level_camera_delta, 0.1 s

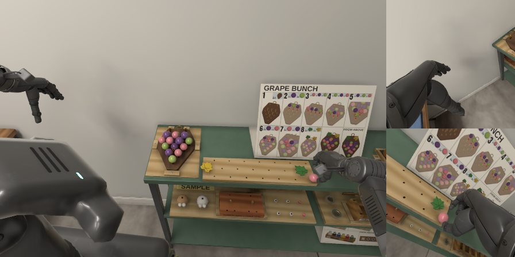R 425 649 435, 1 100 9, 5 -9 99, 22, tips 15 21 124, 15 73 125, 7 43 74, -10 40 66, -22 39 59. L -477 423 547, 0 100 0, -11 0 -99, 96, tips 15 12 123, 21 -106 124, 4 -106 125, -13 -107 122, -28 -104 102. Base. Camera 714, -2 70 72, 100 2 0

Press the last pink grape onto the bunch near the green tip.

R499519500t500500500i500499500m500500500r500500500l500500499 L500500500 B500500500
